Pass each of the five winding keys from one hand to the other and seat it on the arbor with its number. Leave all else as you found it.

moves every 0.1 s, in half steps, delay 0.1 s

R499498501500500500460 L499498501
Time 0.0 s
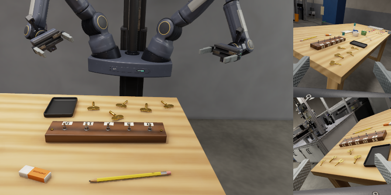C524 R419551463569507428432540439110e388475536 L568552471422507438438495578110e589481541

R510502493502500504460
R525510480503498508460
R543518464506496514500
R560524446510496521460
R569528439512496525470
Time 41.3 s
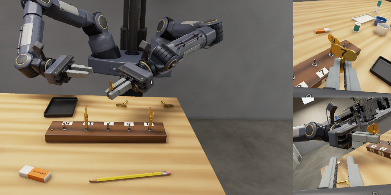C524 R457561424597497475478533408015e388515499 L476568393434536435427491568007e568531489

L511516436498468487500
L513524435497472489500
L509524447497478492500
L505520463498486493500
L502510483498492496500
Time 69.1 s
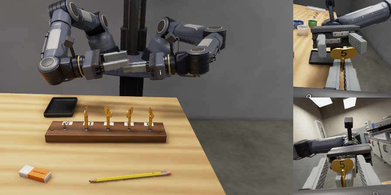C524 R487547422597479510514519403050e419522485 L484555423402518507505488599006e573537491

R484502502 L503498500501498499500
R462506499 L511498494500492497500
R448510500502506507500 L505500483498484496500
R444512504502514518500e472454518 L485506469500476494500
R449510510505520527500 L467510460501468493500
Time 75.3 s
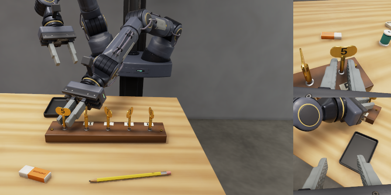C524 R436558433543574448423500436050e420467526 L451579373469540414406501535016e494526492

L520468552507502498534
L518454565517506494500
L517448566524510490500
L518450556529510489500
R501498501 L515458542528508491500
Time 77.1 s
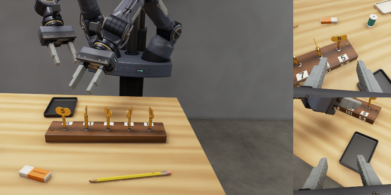C524 R436557433543574448423500436050e420467526 L457564393467564430409500542050e495496504

hold
hold
hold
hold
hold
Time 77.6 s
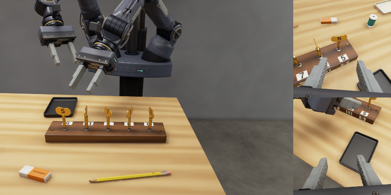C524 R436557433543574448423500436050e420467526 L457564393467564430409500542050e495496504

hold
hold
hold
hold
hold
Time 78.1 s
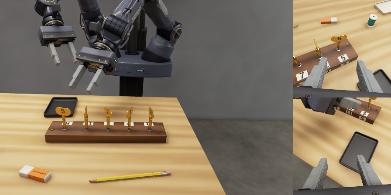C524 R436557433543574448423500436050e420467526 L457564393467564430409500542050e495496504

done
